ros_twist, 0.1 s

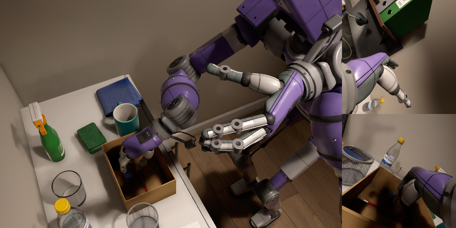R 631 -6 876, 34 0 -94, 94 0 34, 16, tips 15 25 124, 15 68 125, 6 43 74, -10 40 66. L 539 204 1340, 85 -53 1, -53 -84 13, 96, tips 15 12 123, 21 -106 124, 4 -106 125, -13 -107 122. Camera 723 452 1690, -27 -56 -78, -90 44 0

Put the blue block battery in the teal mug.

right_twist: {linear: {x: 0.012, y: 0.000, z: -0.036}, angular: {x: 0.00, y: 0.00, z: 0.00}}
right_gripper: {position: 0.016}
right_thumb: {thumb_x: 0.000, thumb_y: 0.000, thumb_z: 0.000}
right_index: {index_x: 0.000, index_y: 0.000, index_z: 0.000}
right_middle: {middle_x: 0.000, middle_y: 0.000, middle_z: 0.000}
right_ring: {ring_x: 0.000, ring_y: 0.000, ring_z: 0.000}
left_twist: {linear: {x: 0.000, y: 0.000, z: 0.000}, angular: {x: 0.00, y: 0.00, z: 0.00}}
left_gripper: {position: 0.096}
left_thumb: {thumb_x: 0.000, thumb_y: 0.000, thumb_z: 0.000}
left_index: {index_x: 0.000, index_y: 0.000, index_z: 0.000}
left_middle: {middle_x: 0.000, middle_y: 0.000, middle_z: 0.000}
left_ring: {ring_x: 0.000, ring_y: 0.000, ring_z: 0.000}
